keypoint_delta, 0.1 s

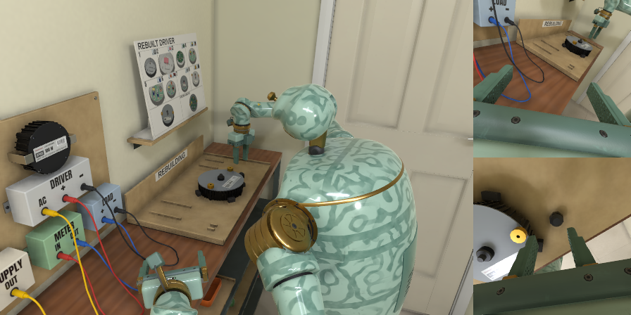R 33 577 1299, 0 100 0, 68 0 73, 44. L -125 530 618, -16 19 97, 98 -10 18, 110. Base. Camera 677, 1 40 92, 100 -3 0

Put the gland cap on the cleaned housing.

R503506503514501490484501510 L500500500 B500500500
